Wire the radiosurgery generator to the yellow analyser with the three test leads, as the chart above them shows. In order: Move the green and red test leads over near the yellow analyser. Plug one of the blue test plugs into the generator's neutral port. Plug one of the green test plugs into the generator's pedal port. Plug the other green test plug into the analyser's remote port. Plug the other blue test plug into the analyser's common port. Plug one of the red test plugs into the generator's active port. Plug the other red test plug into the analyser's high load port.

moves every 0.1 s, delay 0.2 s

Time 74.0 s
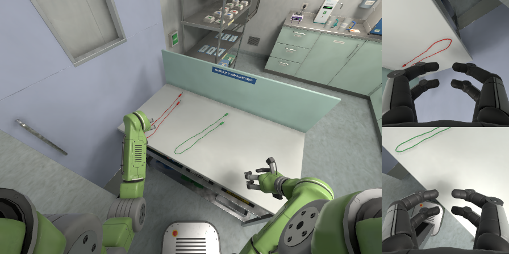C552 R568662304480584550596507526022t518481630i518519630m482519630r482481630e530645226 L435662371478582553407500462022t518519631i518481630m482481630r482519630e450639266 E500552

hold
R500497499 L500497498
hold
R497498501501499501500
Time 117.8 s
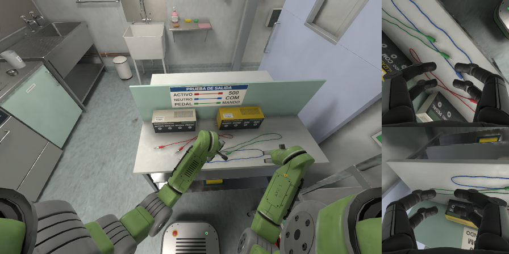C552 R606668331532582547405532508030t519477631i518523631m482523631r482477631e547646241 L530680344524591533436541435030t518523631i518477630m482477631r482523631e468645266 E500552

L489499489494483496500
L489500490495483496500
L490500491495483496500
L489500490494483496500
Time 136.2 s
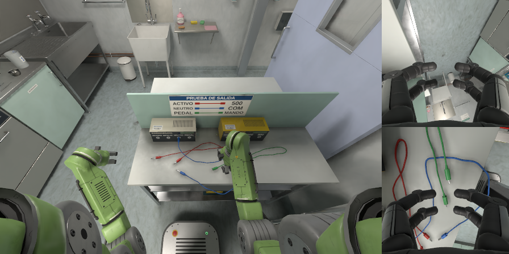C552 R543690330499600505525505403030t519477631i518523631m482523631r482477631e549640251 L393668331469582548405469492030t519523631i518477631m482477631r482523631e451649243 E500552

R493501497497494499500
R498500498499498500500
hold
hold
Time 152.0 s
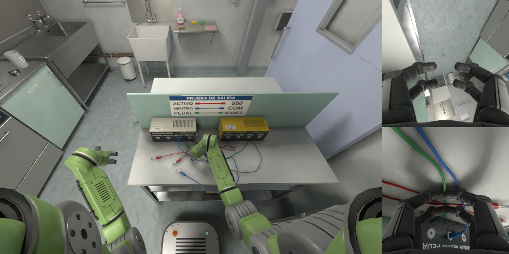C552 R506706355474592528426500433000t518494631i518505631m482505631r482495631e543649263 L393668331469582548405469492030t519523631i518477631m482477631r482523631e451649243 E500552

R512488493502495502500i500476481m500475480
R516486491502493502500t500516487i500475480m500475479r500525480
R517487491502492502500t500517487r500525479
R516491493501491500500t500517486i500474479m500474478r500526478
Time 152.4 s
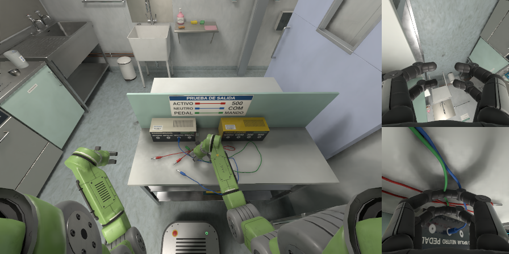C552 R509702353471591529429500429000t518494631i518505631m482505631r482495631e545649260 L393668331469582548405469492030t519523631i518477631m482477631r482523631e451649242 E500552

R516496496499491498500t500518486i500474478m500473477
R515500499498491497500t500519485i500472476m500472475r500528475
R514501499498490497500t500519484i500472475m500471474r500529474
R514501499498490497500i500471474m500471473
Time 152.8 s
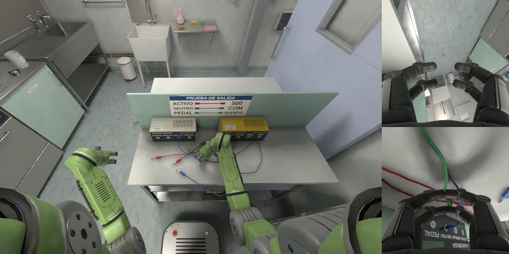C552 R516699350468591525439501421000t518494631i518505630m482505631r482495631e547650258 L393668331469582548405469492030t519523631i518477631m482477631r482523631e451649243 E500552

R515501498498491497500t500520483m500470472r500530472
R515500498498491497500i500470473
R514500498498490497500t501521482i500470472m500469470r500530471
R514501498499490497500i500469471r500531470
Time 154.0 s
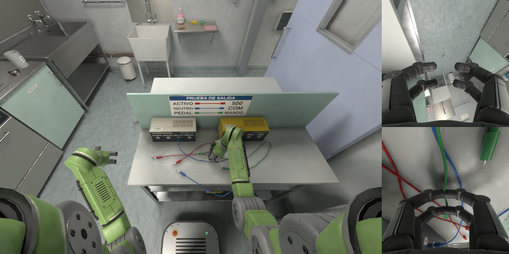C552 R533703349474596508473500404000t519495630i518504630m482505631r482495631e549647267 L393668331469582548405469492030t519523631i518477631m482477631r482523631e451649242 E500552

Rt499484502i500519502m500516501r500484501
Rt499485502i500520502
Rt500494501i500509501
Rt500499500i500502500m500503500
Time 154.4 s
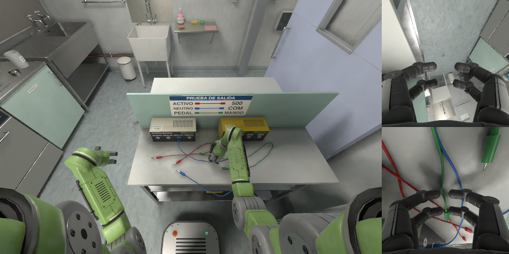C552 R533704349474596507474500404020t518481630i518517630m482516630r482484630e549647267 L393668331469582548405469492030t519523631i518477631m482477631r482523631e451649242 E500552

Rt500502500i500498500
hold
hold
hold
R500489499t500498500i500502500m500502500r500497500
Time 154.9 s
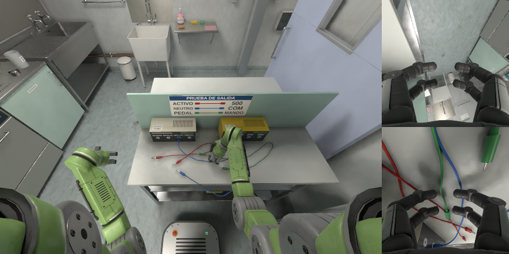C552 R533704349474596507473500404027t518479631i518521630m482521631r482480631e549647267 L393668331469582548405469492030t519523631i518477631m482477631r482523631e451649242 E500552

R500479499
R499471499500500499500r500498500
R496469499499499497500
R489477499498498492500
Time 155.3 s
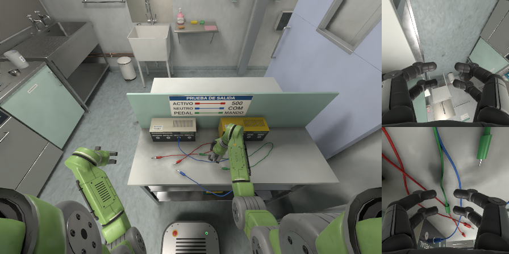C552 R533698349474596507473500404029t518477631i518523630m482522631r482477631e549646267 L393668331469582548405469492030t519523631i518477631m482477631r482523631e451649242 E500552

R483489500497497488500
R481498500497496486500
R482501500497496487500
R486502499497497490500
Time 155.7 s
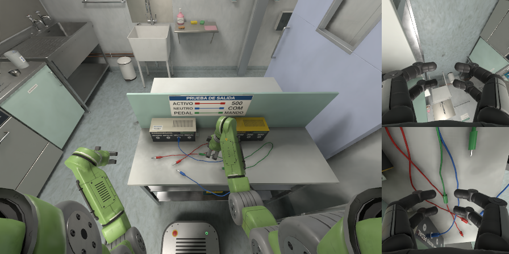C552 R528690349487599504477501403030t518477631i518523630m482523631r482477631e546644271 L393668331469582548405469492030t519523631i518477631m482477631r482523631e451649243 E500552

R491502498498499494500
R496500499500499497500
hold
R501499499500500500500
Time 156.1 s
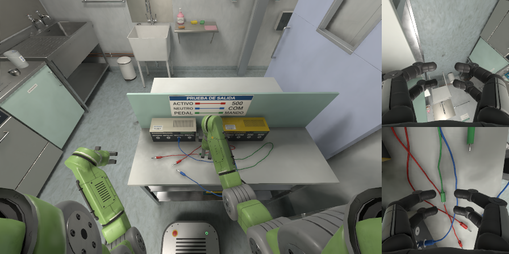C552 R523691349500600500480500402030t518477631i518523630m482523631r482477631e542642275 L393668331469582548405469492030t519523631i518477631m482477631r482523631e451649242 E500552

hold
R500502500t500504500i500498500m500497500r500503500
R500511502500498500500t500504499i500496499m500496498r500505498
R500522504500496501500t500512494i500483492m500483491r500517491
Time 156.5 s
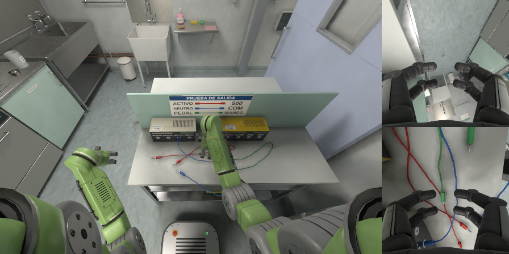C552 R523691349501600500480500402030t518477631i518523630m482523631r482477631e541641275 L393668331469582548405469492030t519523631i518477631m482477631r482523631e451649242 E500552

R500528504500496501500t500500499i500499500m500499500r500501500
R500530503500497500500t500508496i500487494m500487494r500513494
R500525502t500496504i500506505m500507505r500493505
R500518500t500497503i500505503
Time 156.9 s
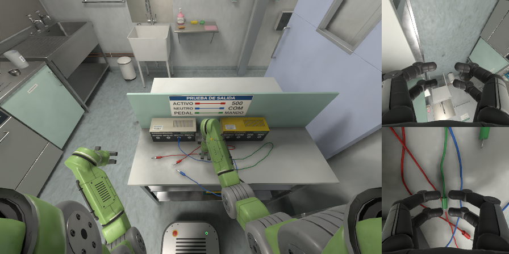C552 R523701351500600499485499401014t518484628i518514627m482514627r482486627e541642276 L393668331469582548405469492030t519523631i518477631m482477631r482523631e451649242 E500552

R500509499
hold
hold
Rt500505500i500497500m500497500r500503500
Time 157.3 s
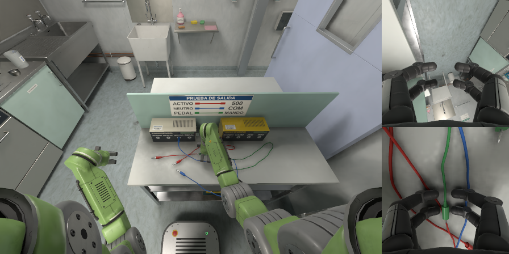C552 R523708351500600499486500401021t518482630i518518630m482518630r482482631e541643277 L393668331469582548405469492030t519523631i518477631m482477631r482523631e451649242 E500552

Rt500507500i500495500m500495500r500505500
Rm500495500r500505500
Ri500495500m500495500r500505500
Rt500502500i500495500m500495500r500505500
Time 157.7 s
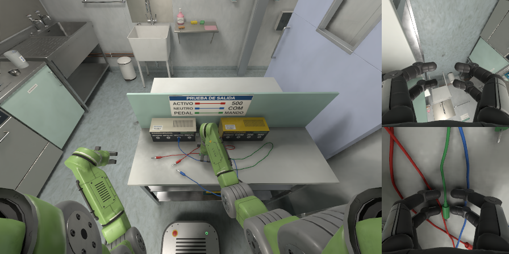C552 R523708351500600500486500401014t518486631i518516630m482516631r482484631e541643277 L393668331469582548405469492030t519523631i518477631m482477631r482523631e451649242 E500552

Rt500502500i500495500m500499500r500506500
Rt500503500i500495500r500501499
Rt500504500i500495500m500501499
Rt500504500i500495500
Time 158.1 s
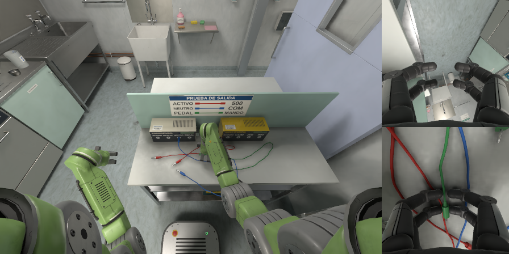C552 R523708351500600500486500401006t518489631i518511630m482514631r482487632e541643277 L393668331469582548405469492030t519523631i518477631m482477631r482523631e451649242 E500552

Rt500504500i500495500
Rt500504500i500494500
Rt500500499i500494499
Rt500505495i500491494m500492496r500508496
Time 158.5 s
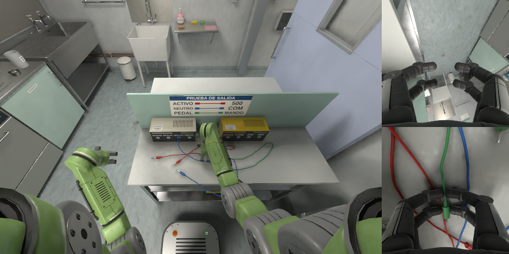C552 R523708351500600500486500401000t518492632i518507632m482515631r482487631e541643277 L393668331469582548405469492030t519523631i518477631m482477631r482523631e451649242 E500552

Rt500516488i500477482m500478486r500523485
Rt500524480i500469469m500468474r500533472
Rt500524479i500468466m500467472r500534468
Rt501522481i500469469
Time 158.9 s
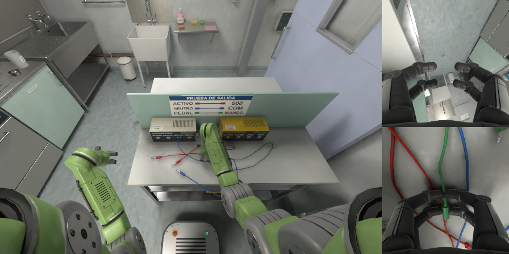C552 R523708351500600500486500401000t518494629i518503629m482512628r482488630e541643277 L393668331469582548405469492030t519523631i518477631m482477631r482523631e451649242 E500552

Rr500534469
Rr500534470
hold
Rm500468473
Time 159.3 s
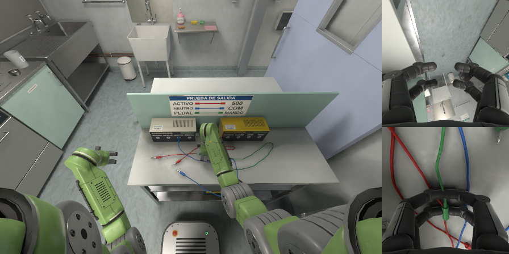C552 R523708351500600500486500401000t519495629i518504629m482512628r482489630e541643277 L393668331469582548405469492030t519523631i518477631m482477631r482523631e451649242 E500552

R500498499
R500488499
R500477499500501501500
R499471499500504500500
R496472499500508500500
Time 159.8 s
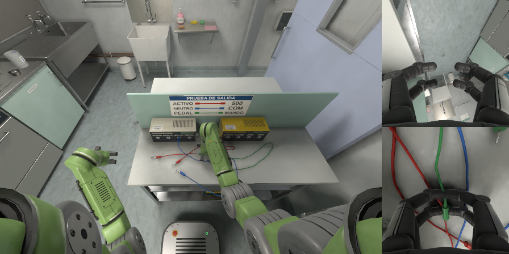C552 R522706351500600500486500401000t520495629i518504629m482512628r482489630e541643276 L393668331469582548405469492030t519523631i518477631m482477631r482523631e451649242 E500552

R492481499500513500500
R491492499499517500500
R490497500499518500500
R489498500500518500500
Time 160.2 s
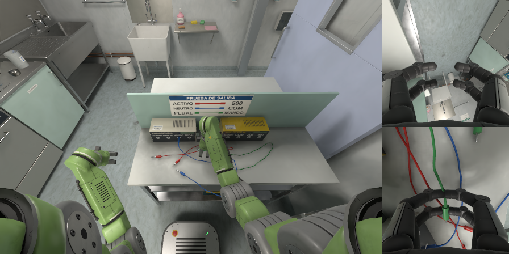C552 R520695351500600500471500404000t520495629i518504629m482512628r482489630e540641278 L393668331469582548405469492030t519523631i518477631m482477631r482523631e451649243 E500552

R489499499500519500500
R490499499500519500500
R490498499500518500500
R490498499500518500500
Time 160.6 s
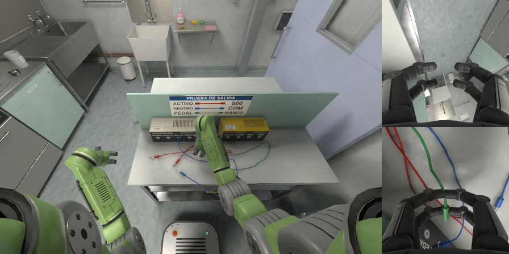C552 R516695351500600500449500414000t520495629i518504629m482512628r482489630e538641278 L393668331469582548405469492030t519523631i518477631m482477631r482523631e451649242 E500552

R490499499500518501500
R490498499500518501500
R489497500500519500500
R489498499500519500500
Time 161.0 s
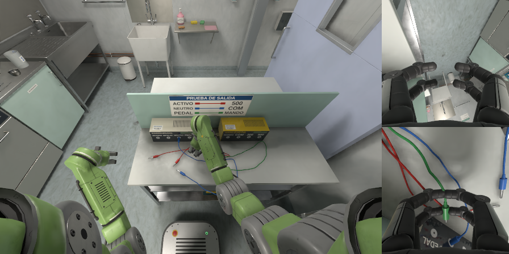C552 R511694351500600499427499431000t520495629i518504629m482512628r482489629e536641279 L393668331469582548405469492030t519523631i518477631m482477631r482523631e451649242 E500552

R490499499501518500500
R490498499501518500500
R490498499500518500500
R490498499500518500500
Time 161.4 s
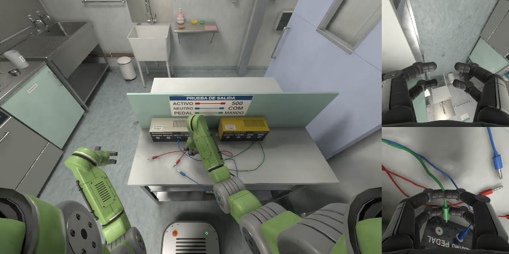C552 R506694352500600500410500457000t520495629i518504629m482512629r482490629e534640280 L393668331469582548405469492030t519523631i518477631m482477631r482523631e451649242 E500552

R490498500500519501500
R490499500500518501500
R491503504500516500500
R492506509500514500500
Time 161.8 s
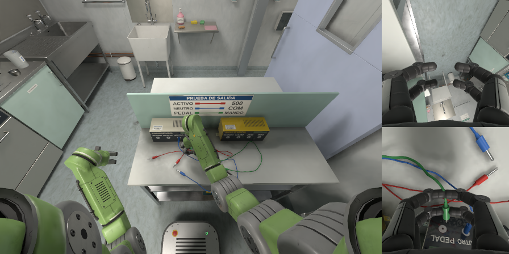C552 R501693352500600500401500484000t520495629i518504629m482512629r482490629e532640282 L393668331469582548405469492030t519523631i518477631m482477631r482523631e451649242 E500552

R496510513500509500500
R499511514
R501507509
hold
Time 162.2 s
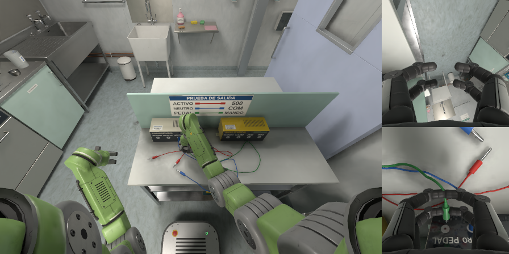C552 R498696356500600500400500500000t520495629i518504629m482512629r482490629e530638286 L393668331469582548405469492030t519523631i518477631m482477631r482523631e451649242 E500552

hold
hold
hold
hold
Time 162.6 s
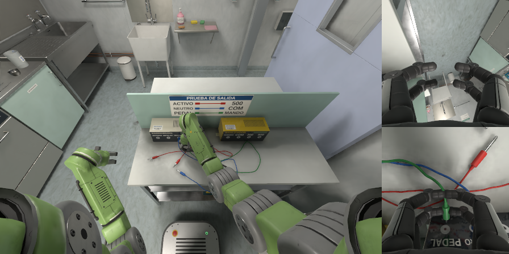C552 R498698358500600500400500501000t520495629i518504629m482512629r482490629e529637287 L393668331469582548405469492030t519523631i518477631m482477631r482523631e451649242 E500552

R502499505500501500500
R503499511
R502498512500501500500
R501499510
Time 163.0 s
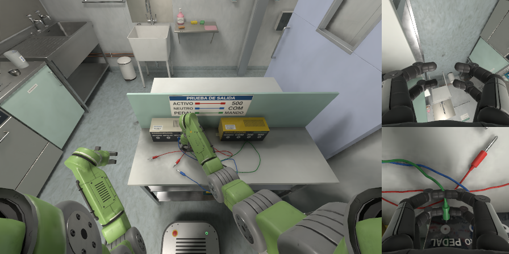C552 R498698360500600500400500501000t520495629i518504629m482512629r482490629e529635290 L393668331469582548405469492030t519523631i518477631m482477631r482523631e451649242 E500552

R501498509
R501499506
R501499503
hold
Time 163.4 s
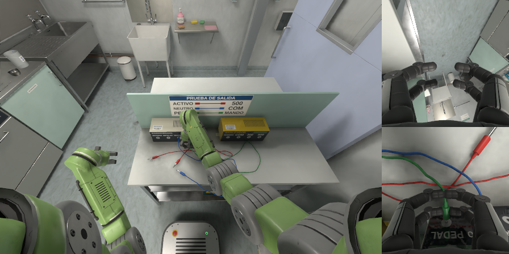C552 R499698364500600499400500502000t520495629i518504629m482512629r482490629e528633293 L393668331469582548405469492030t519523631i518477631m482477631r482523631e451649242 E500552

hold
hold
R501499506
R501498510
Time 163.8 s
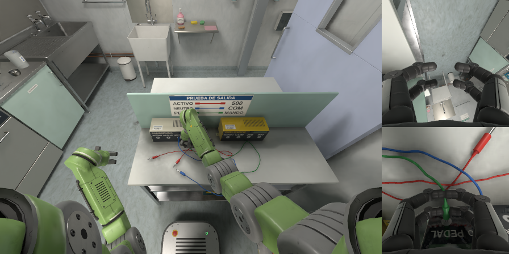C552 R499698365500600500400500502000t520495629i518504629m482512628r482490629e528633294 L393668331469582548405469492030t519523631i518477631m482477631r482523631e451649243 E500552

R501498511
R501498512
hold
R501498510r500533471
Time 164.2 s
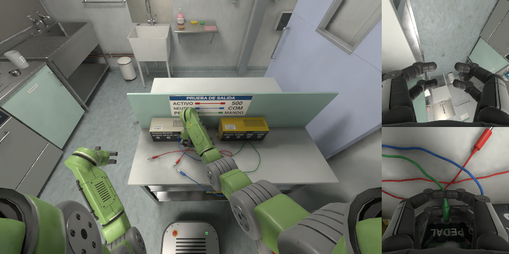C552 R499698367500600499400500502000t520495629i518504629m482512628r482490629e528631297 L393668331469582548405469492030t519523631i518477631m482477631r482523631e451649243 E500552

R501498506
R501498502
R501498501
hold
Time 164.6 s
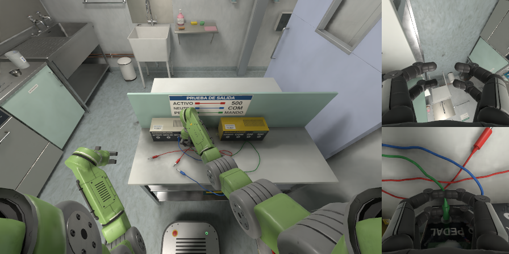C552 R499698368500600500400500502000t520495629i518504629m482512628r482490629e528631297 L393668332469582548405469492030t519523631i518477631m482477631r482523631e451649244 E500552

hold
hold
R501498506
R501499510
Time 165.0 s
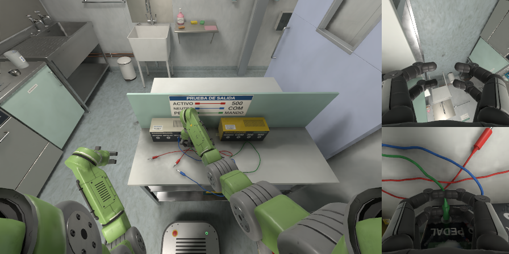C552 R499698366500600500400500502000t520495629i518504629m482512628r482490629e528632295 L393668331469582548405469492030t519523631i518477631m482477631r482523631e451649243 E500552

R501498513
R501498516
R501498516
hold
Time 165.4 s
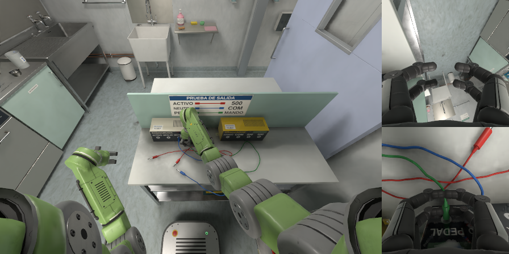C552 R499698368500600499400500502000t520495629i518504629m482512628r482490629e527630298 L393667332469582548405469492030t519523631i518477631m482477631r482523631e451649244 E500552

R501499508500500500500
R501499504
R501499501
R501499499
